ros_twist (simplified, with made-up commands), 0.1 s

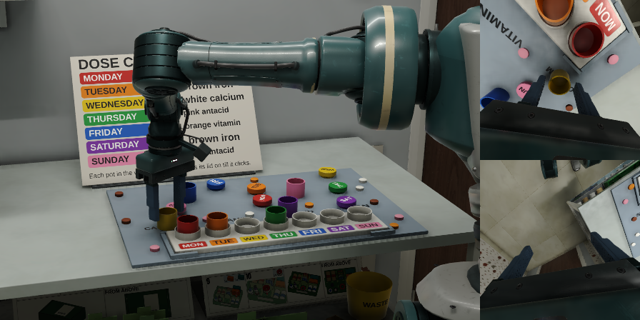R 396 -129 239, 0 0 -100, 0 100 0, 110. L 304 586 45, 0 0 -100, -79 61 0, 54. Base. Camera -1117 333 641, 94 7 -32, 8 -100 1

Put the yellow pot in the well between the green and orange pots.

right_twist: {linear: {x: 0.000, y: 0.000, z: 0.000}, angular: {x: 0.00, y: 0.00, z: 0.00}}
right_gripper: {position: 0.110}
left_twist: {linear: {x: -0.002, y: 0.000, z: -0.011}, angular: {x: 0.00, y: 0.00, z: 0.00}}
left_gripper: {position: 0.035}
cmd_vel: {linear: {x: 0.000, y: 0.000}, angular: {z: 0.00}}
